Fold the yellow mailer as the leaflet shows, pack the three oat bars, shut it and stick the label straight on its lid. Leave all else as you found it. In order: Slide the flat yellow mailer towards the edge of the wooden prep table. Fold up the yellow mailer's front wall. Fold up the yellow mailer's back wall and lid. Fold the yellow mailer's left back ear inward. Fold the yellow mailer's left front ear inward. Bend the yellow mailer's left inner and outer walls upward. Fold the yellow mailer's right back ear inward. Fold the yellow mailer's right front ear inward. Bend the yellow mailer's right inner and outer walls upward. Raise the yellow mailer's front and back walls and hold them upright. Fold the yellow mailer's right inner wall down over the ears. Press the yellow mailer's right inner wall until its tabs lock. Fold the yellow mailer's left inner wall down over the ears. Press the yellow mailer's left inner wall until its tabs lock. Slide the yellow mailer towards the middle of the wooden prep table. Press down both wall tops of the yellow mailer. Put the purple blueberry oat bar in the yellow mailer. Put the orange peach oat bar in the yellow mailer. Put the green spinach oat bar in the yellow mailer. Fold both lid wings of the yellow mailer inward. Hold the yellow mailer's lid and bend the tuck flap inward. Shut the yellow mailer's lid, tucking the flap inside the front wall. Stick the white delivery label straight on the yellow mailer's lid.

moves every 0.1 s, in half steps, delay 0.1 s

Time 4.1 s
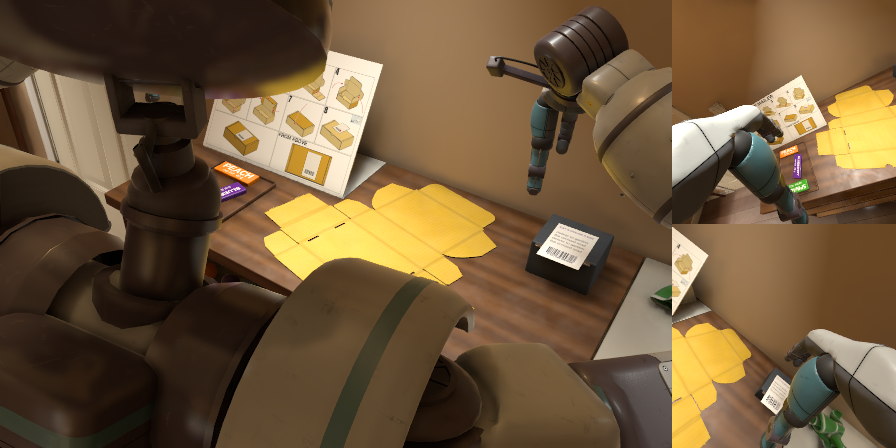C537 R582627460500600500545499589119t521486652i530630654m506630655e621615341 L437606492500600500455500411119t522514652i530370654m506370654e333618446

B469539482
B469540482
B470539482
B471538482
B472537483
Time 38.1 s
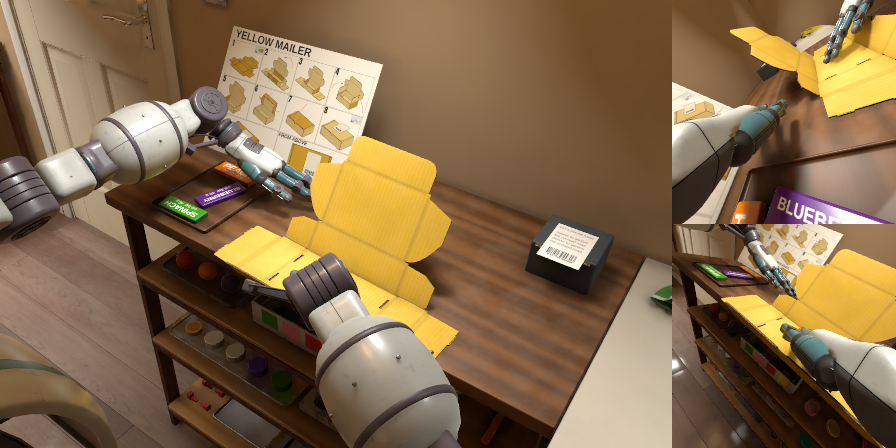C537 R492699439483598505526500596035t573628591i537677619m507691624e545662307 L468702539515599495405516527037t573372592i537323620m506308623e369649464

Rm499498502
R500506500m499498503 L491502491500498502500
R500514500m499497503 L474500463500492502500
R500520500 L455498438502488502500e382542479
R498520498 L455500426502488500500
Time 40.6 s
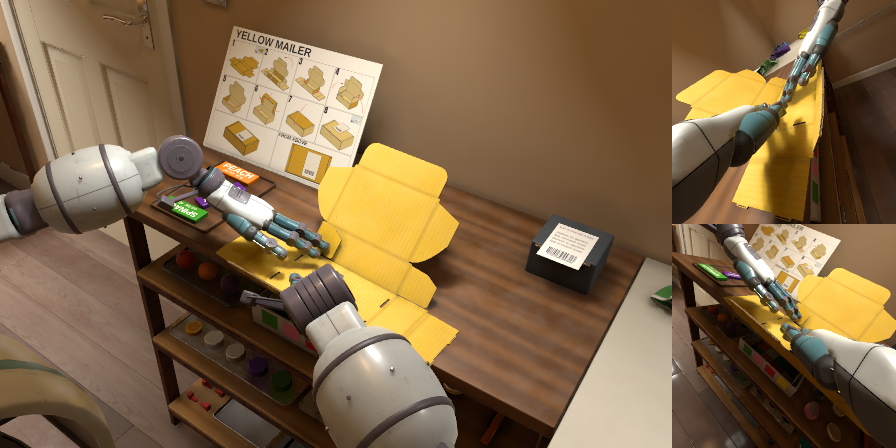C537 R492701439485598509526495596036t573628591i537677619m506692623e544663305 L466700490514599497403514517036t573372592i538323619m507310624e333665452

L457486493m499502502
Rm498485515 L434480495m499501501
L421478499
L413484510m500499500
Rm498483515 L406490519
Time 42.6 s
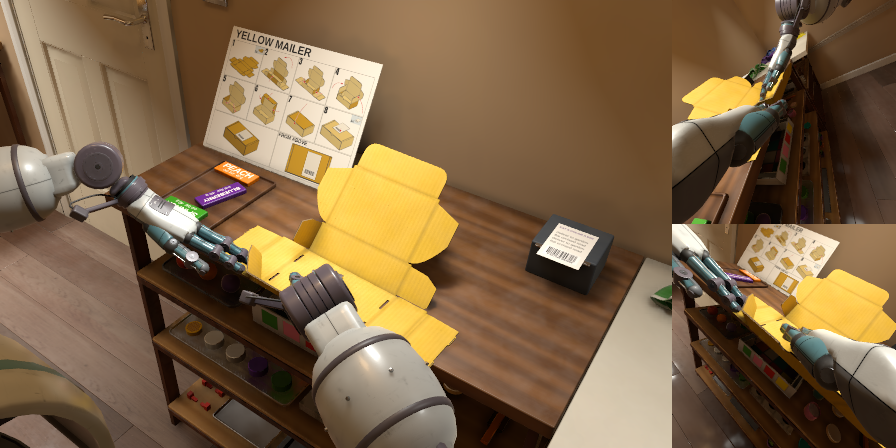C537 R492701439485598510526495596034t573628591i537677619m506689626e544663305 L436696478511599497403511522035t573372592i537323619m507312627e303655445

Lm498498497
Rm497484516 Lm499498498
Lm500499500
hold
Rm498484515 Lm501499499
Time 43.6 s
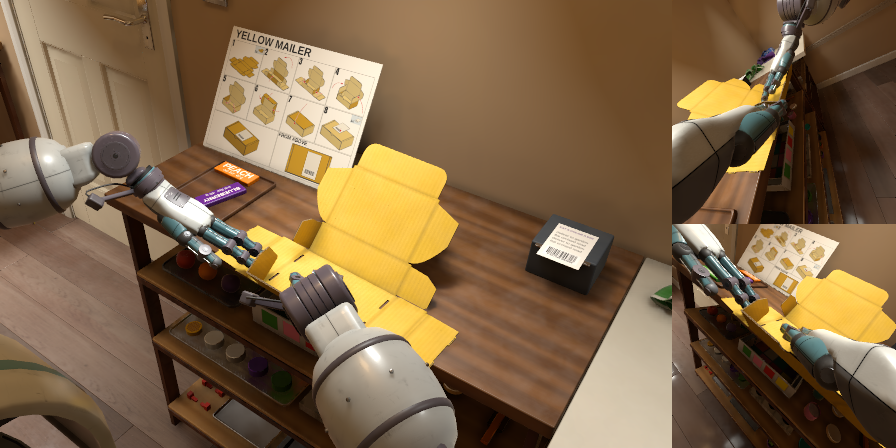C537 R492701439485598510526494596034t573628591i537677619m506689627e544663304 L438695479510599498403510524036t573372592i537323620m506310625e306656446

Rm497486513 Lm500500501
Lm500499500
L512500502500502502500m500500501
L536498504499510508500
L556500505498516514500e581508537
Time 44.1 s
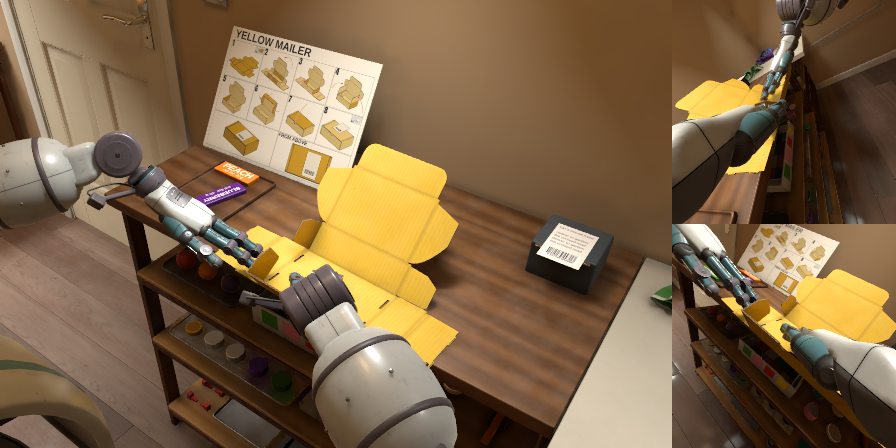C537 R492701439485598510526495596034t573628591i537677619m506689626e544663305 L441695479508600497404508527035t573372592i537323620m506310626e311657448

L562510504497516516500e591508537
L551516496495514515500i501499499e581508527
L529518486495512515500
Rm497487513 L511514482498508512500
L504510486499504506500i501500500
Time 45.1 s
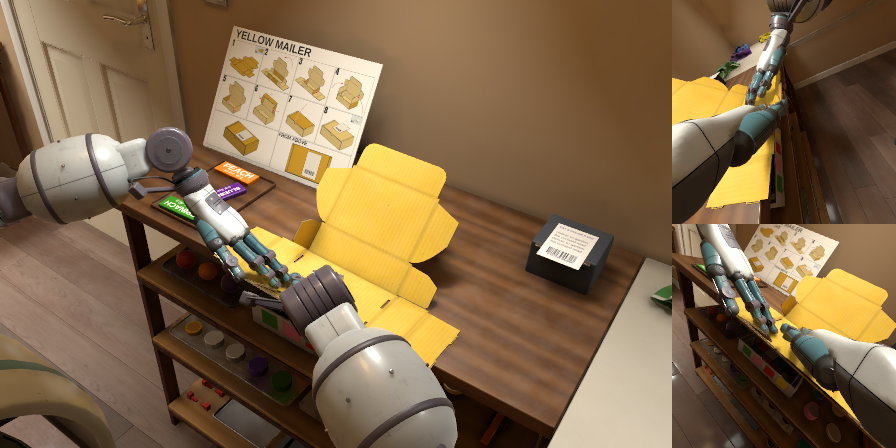C537 R492701439485598510526494596035t573628591i537677619m506689626e544663304 L449697477495600493407498538036t573373592i538322619m506310626e326658454

L456478533506490487500t498499500
Rm498486514 L444482533505486485500t499499500
L428494529503482484500i499500500
L416510521501480482500
Rm498487514 L405526509497478479500t502501500e375456447
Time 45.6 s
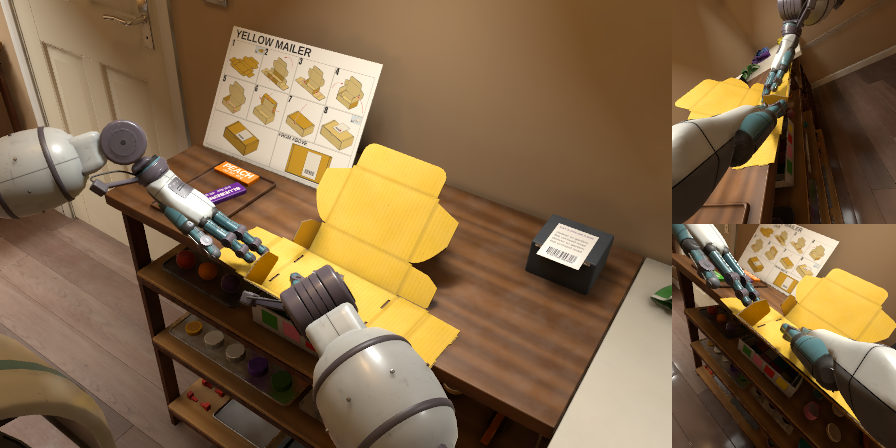C537 R492701439485598510527495596035t573628591i537677619m506689626e544663304 L433694484510599497404510525035t573372592i538323620m506310626e304654446

L405542497497478479500t501500500e370420453
L409556485498478477500t499500500e379396458
Rm499488513 L422568479498480477500e407416459
Rm499488512 L448578485497486483500
L477574492497492491500t498499500
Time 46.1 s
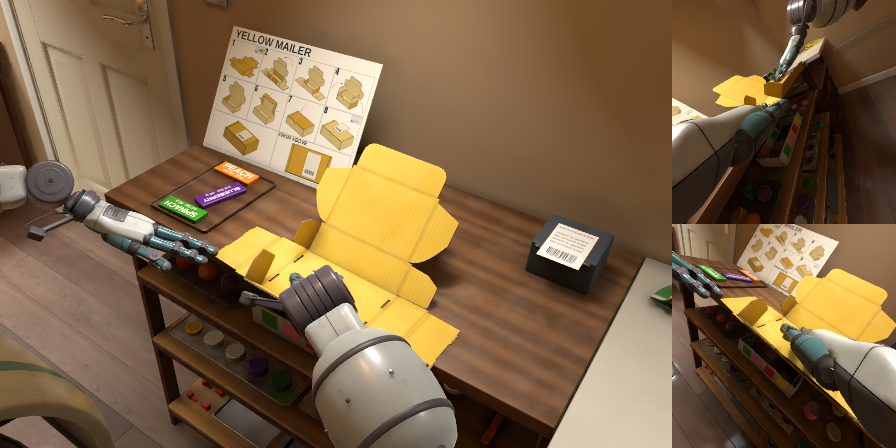C537 R492701439485598510527495596035t573628591i537677619m506690626e544663304 L413708481529596498405530507036t574373592i538323620m506310626e277635435

L507558505
Rm498488512 L525530518500500500500t502500500
Rm498488512 L533500524500504502500t501500500
L530468529501508504500t499500500
Rm498487512 L521440532501514506500t499500500
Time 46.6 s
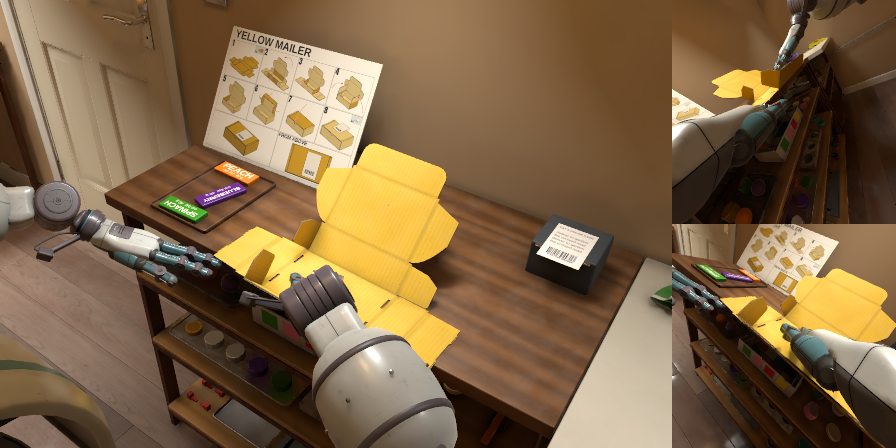C537 R492701439485598510527495596035t573628591i537677619m506690626e544663304 L418713485530595497405530508036t575373592i538323620m507311627e283644436

L521424534501520508500t498499500m499499498
L532420529501522508500t497499500m498500499e546496542
L545426523501524508500m499498497e559502546
L556432517500524510500t499500500m499498498
L557444509500522510500
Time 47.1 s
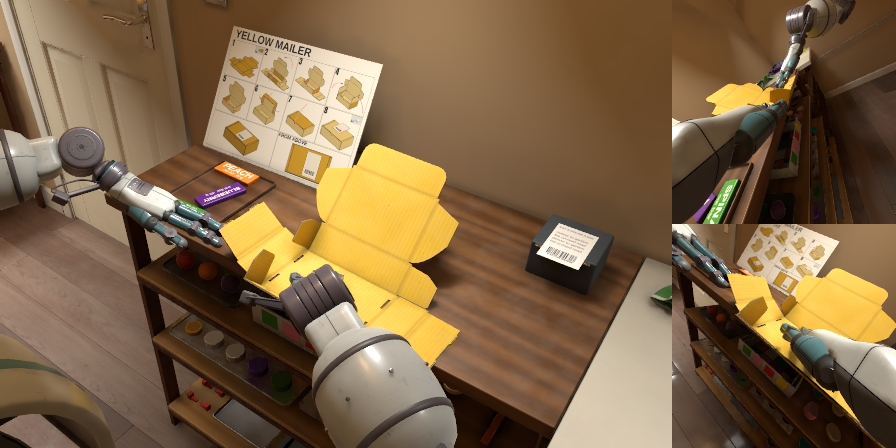C537 R492701439485598509527495596035t573628591i537677619m506689625e544663305 L426693491522597494407522528035t572372592i538323620m506311626e296644447

L544464503501516506500
L526482502500510502500m500499498
Rm498487513 L510494502m500499498
L499502504
L488514512
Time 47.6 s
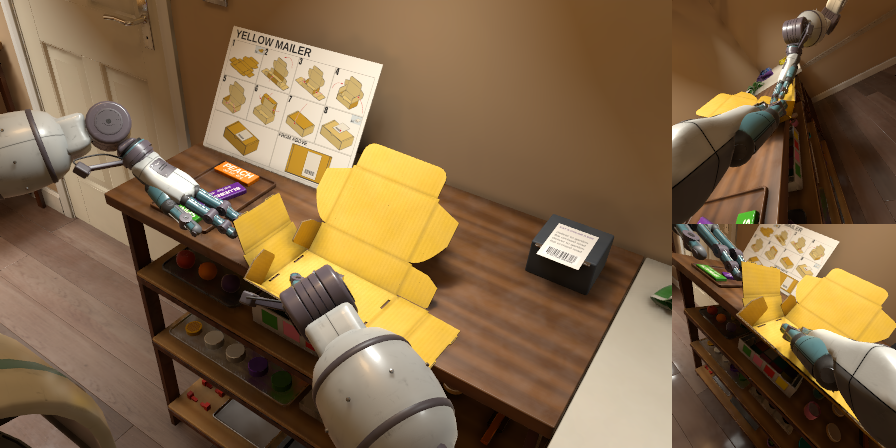C537 R492701439485598510527495596035t573628591i537677619m506690625e544663305 L432688492518598493409520536035t573372592i538323620m506311626e304646451

L472526522500500500500m501499499
L456540535
Rm498486514 L443548539
L437550536
L447540530e481494493
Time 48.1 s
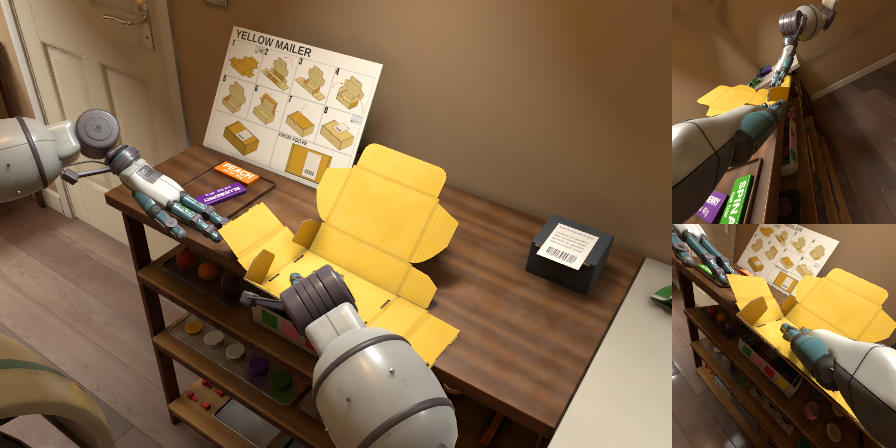C537 R492701439485598510527495596035t573628591i537677619m506690625e544663304 L420698500519598492409520536036t573372592i538323620m506310625e300646448

L473522518m500500501
hold
hold
hold
R501506506 L497458493503492507500
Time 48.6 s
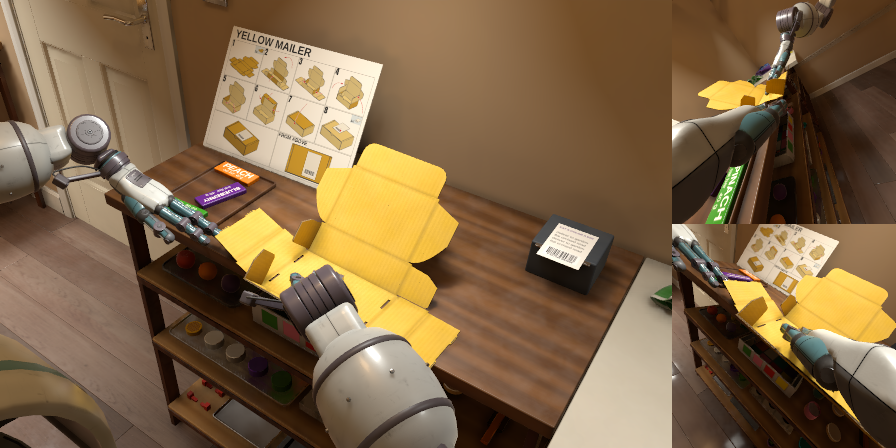C537 R492701439485598510527495596035t573628591i537677619m506690625e544663305 L416700502519598493409520536036t573372592i538323620m506310626e299646448

R502494514 L495416483504486513500
R503484519 L502404472502482514500
R504478515m500491509 L514428464500482512500
R511462496m501492508e518468513 L527450458497480508500
R519442469493498503500 L537466449495478505500
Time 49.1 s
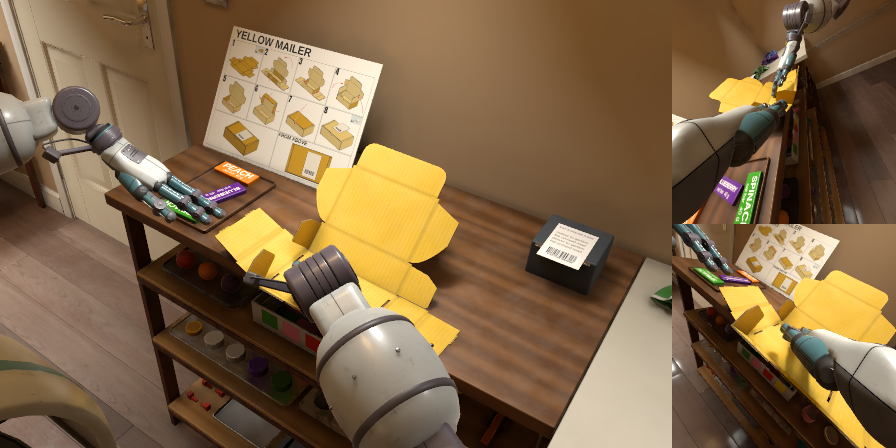C537 R493695441483598505527500596028t573628591i537677619m505676639e546660309 L418681494508600496403509521036t573372592i538323620m506310626e292634449

R531432446496494501500m501505496 L542472442493478505500
R541436432498490498500m501510490 L544472440493480505500e509492509
R558448430501482496500m501510490 L546474443493480505500
R568462430501474494500m500507492 L548476443493480505500
R576470433501470494500m500506493 L552478444493478505500
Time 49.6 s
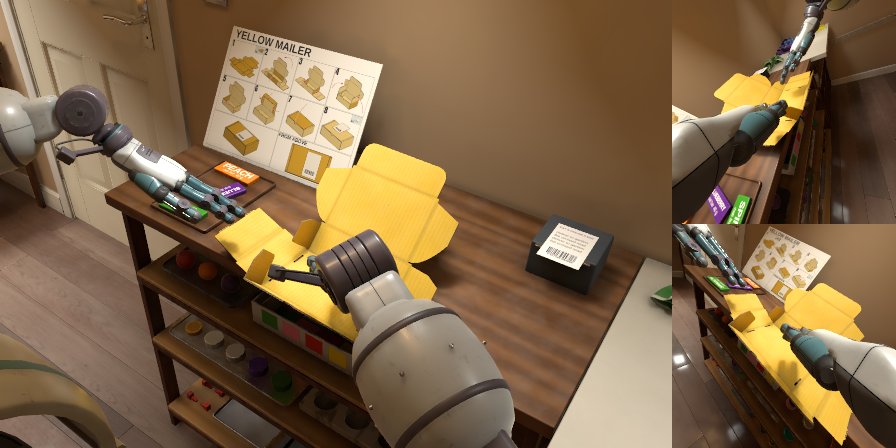C537 R506679424486599503514499599033t573628591i537677619m506685630e554645291 L429674478504600492400504501036t573372592i538323620m506310626e295633451

R579476438503470494500 L554480444493478505500
R586488447505470495500e511442417 L558490444495478505500
R588500457505472493500e507448430 L564502445495478503500
R594514473507472493500 L571518449494478501500
R598528483507474495500 L577530450494476499500
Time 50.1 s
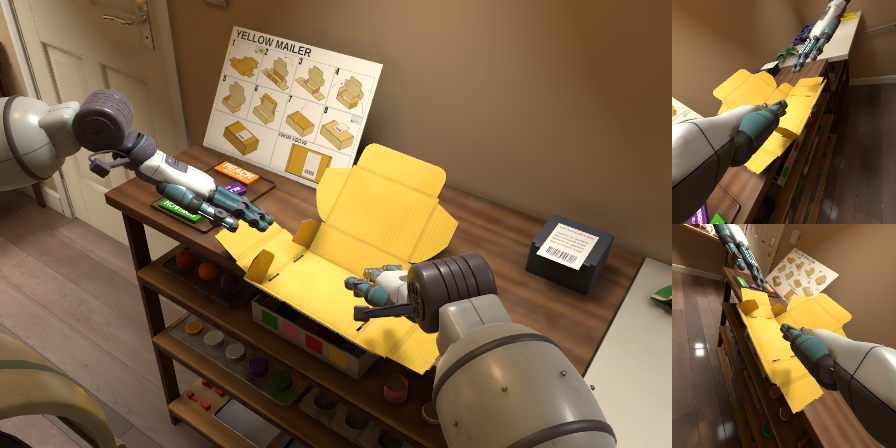C537 R528677411492600505486494599035t573628591i538677619m506689626e557631271 L445672464502599487402499479036t573372592i538323620m506310626e307641455

R600538494509474497500 L581538450496476499500
R599542500509474495500 L585542451498476500500
R598542510509478495500 L587544451496476497500
R590542523507480495500 L584544455496478497500e580558495
R578542541505486497500 L568552468498482500500
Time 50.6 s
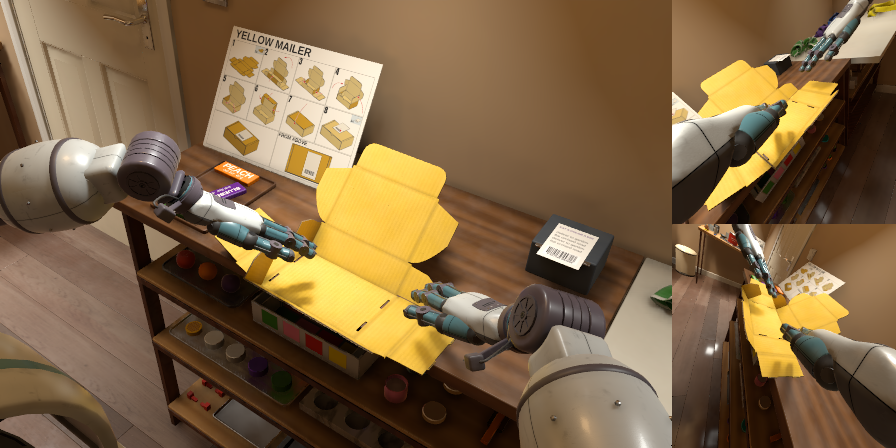C537 R554687412493599511464487592035t573628591i537677619m506689626e556635272 L468683450506598483409499458036t573372592i538323620m506310626e329657456

R570542558503490496500 L551556486500488500500
R561542571e496534586 L531558497
R552538577e496528590 L515556505
R538528563e494520572 L505548505
R524520540e496512548 L500540502500500498500
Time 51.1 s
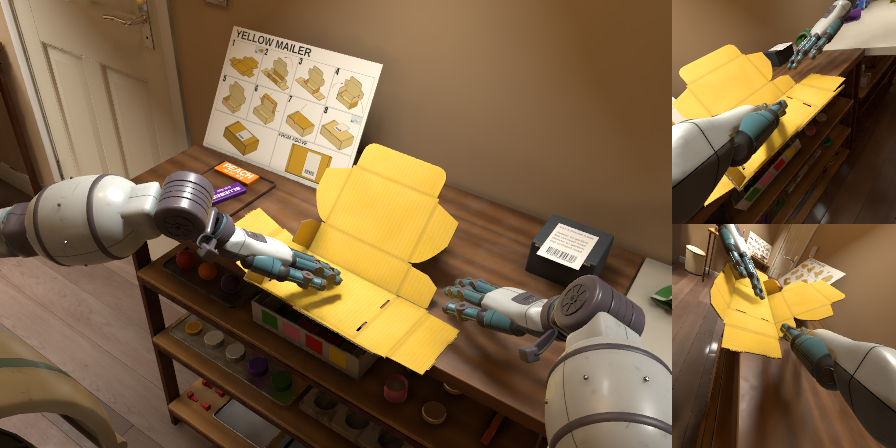C537 R570698430493599512459486590035t573628591i537677619m506689626e555644294 L476697449507598483412498453036t573372592i538323620m506310626e336665452

R511508518 L500518500m500499498
R503502505 L498510498m499499499
hold
Lm499502503
Lm499503503
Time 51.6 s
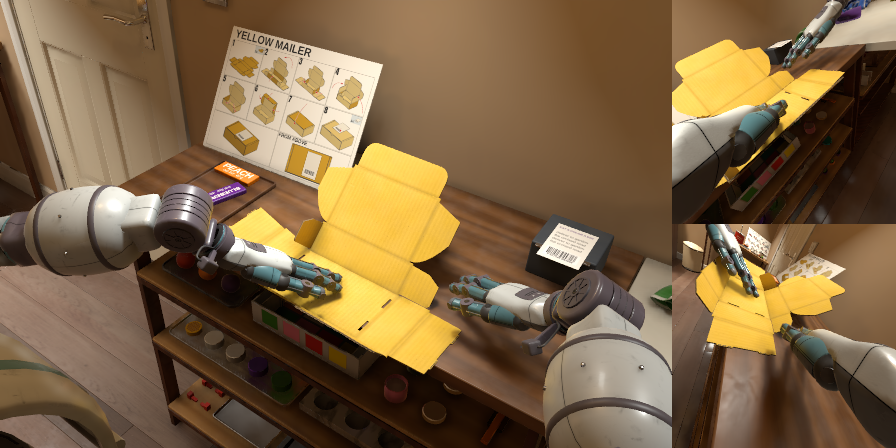C537 R572698432494599512460487590035t573628591i537677619m506689626e555644296 L476700449508598484412500453037t573372592i538323620m507306621e335666451

hold
R497504504 L498504500m499504504
R481522517 L498514500m499504504
R460540532 L498524500m499503502
R453538527 L498526500m499505504
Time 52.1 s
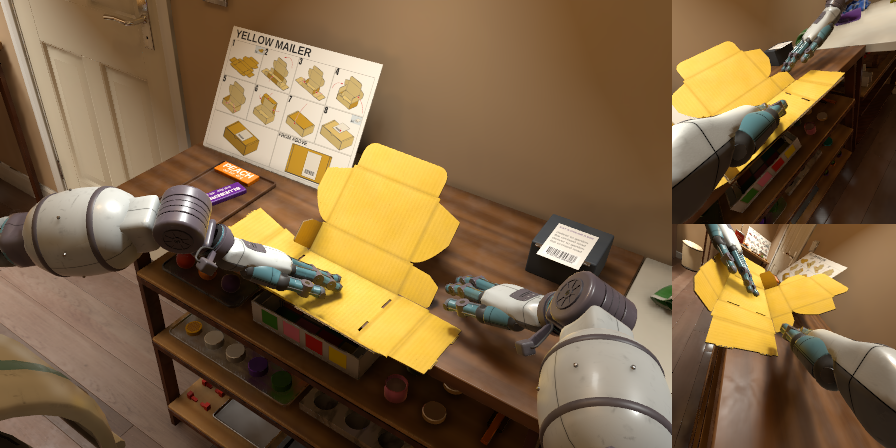C537 R567703435494599512460487590035t573628591i537677619m506689626e554647299 L477700449511598486412502453036t573372592i538323620m507309624e334667450

R458522509 L498526500m498503502
R464498484 Lm497505504
R467480468500500500500 L500520498m497503501
R464464470m501499502 L500518500
R454460482e509476469 Lm497503500
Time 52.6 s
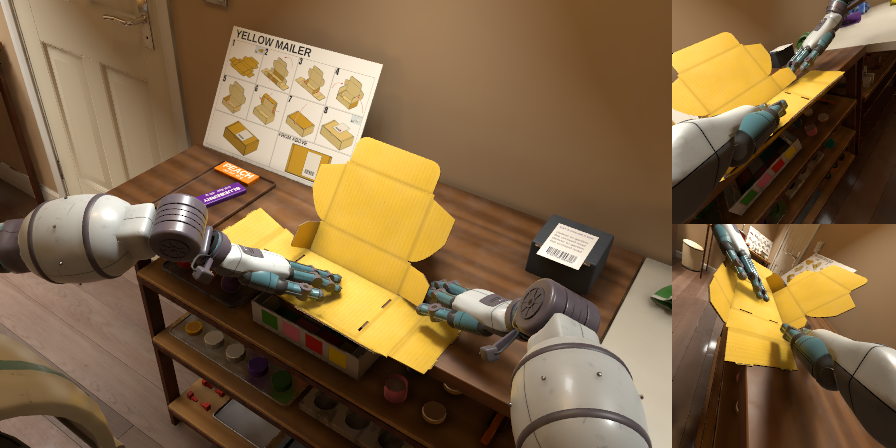C537 R557701431495599512460487591035t573628591i537677620m506690625e554646292 L477702449512598487412505453038t573372592i538323620m507305619e332668449

R447468491i501500500 Lm497503501
R442476493 Lm497505505
R439486488i502501499 Lm497506507
R441492486 Lm497507509
R450506508m500501499 Lm497507510
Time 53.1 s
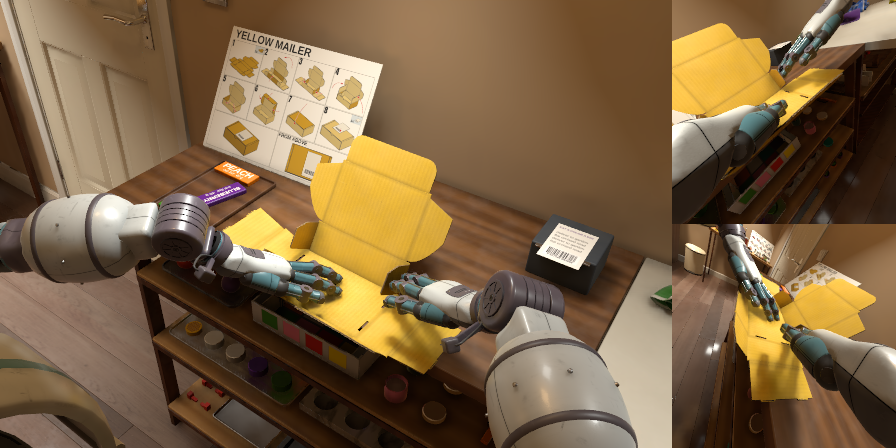C537 R542695428495599512460487591034t573628591i538677619m506689627e555643287 L477702449511598486412503453038t573372592i538323619m507305616e333668449

R462518536m501502498 Lm497508511
R478530549i499500500m501502497 Lm498509512
R493534545m501499500 Lm498509512
R499522528500500500500m500496504 Lm497510512
R502508511m500496504 Lm497510513
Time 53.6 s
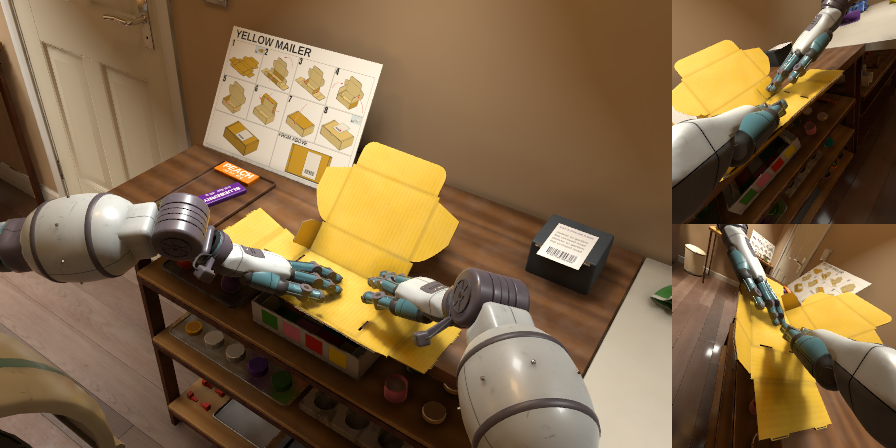C537 R536700438494599513460486591034t573628591i537678619m507688628e553648296 L477702449512598486412504453038t573372592i538323619m507306618e333668449

Rm500502496
R503504494m500504494 Lm497511514
R502496472m500505492e508484475
R500486447m500504493e512474449 Lm498512514
R505478430m500503493e511468431 Lm498513515
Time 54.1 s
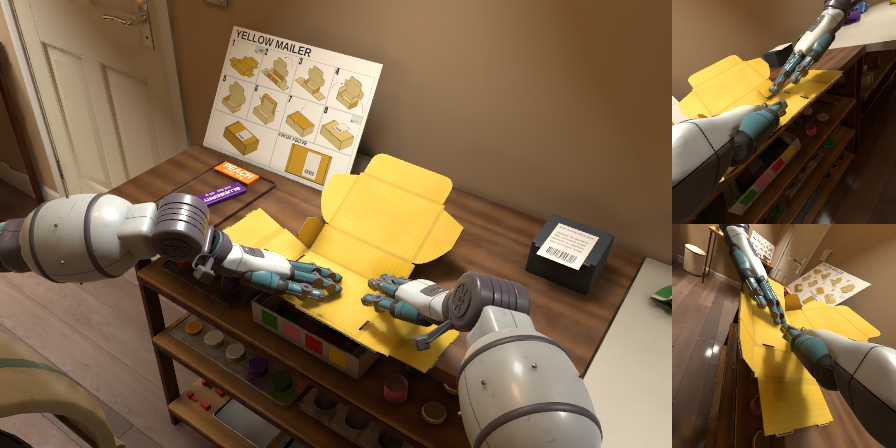C537 R536699432495599513460486591034t573628591i537678619m507688628e554646290 L477702449512598487412505453038t573372592i538323619m506306620e333668449

R514478423m500501497e508466424 Lm498514516
R533480420m500501498e507462420 Lm498515517
R540492415m500500501e503460417 Lm498517518
R527500409 Lm498516517
R505506404 Lm498518518
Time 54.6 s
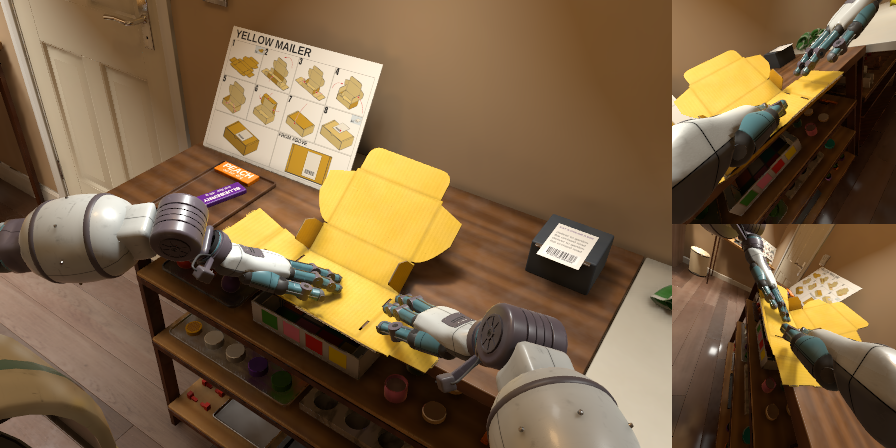C537 R542695409495599513460486591035t573628591i537678619m507690625e555636268 L477701449513598487412505453037t573372592i538323619m506308623e333668449

R484514400 Lm498517517
R469518402 Lm498517518
R455526416 Lm498518518
R445532438
R442536481 Lm498517517
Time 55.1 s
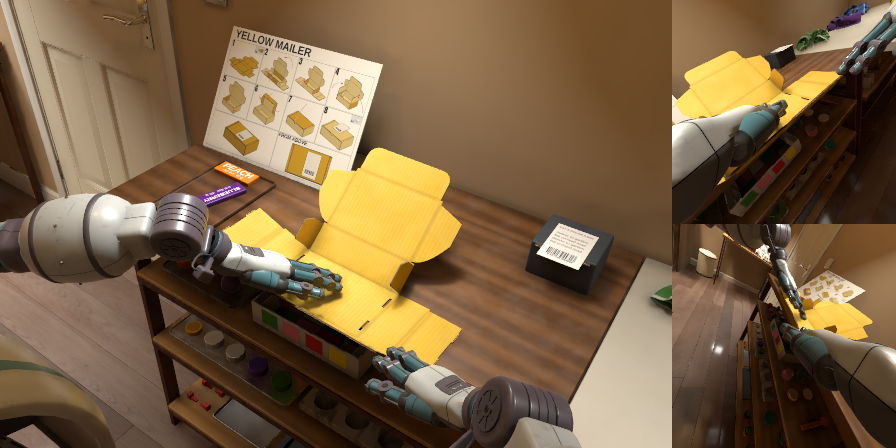C537 R533700386495599513460486591035t573628591i537678619m507690626e551624247 L477701449513598487412506453036t573372592i538323619m506308624e333668449

R450532520
R473516540e506532535 Lm498518517
R501496543 Lm498518518
R517476545 Lm498519518
R523466546 Lm498520519
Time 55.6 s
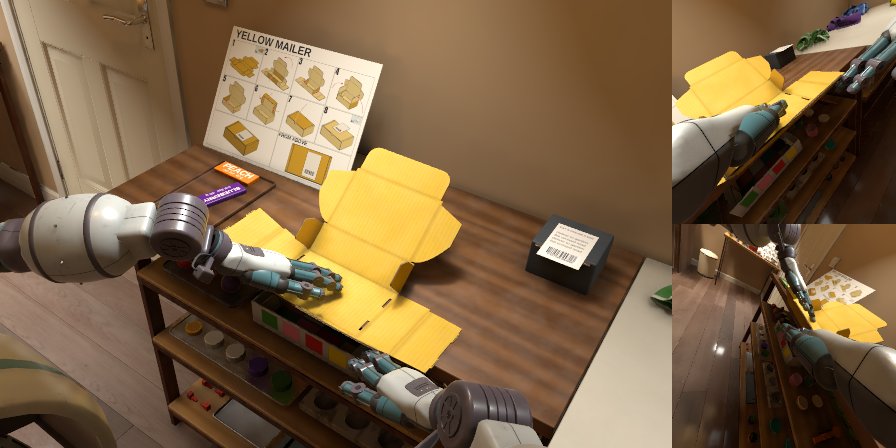C537 R528702394495599512460487591035t573628591i537678619m507689626e552630254 L477701450513598487412506453036t573372592i538323619m506309624e333668449

R518460554498494500500
R508460562494488497500m499501498 Lm498521519
R497470566490484496500m499502497
R491482565488482496500m498503496
R490498563486484498500m498502497 Lm498521519
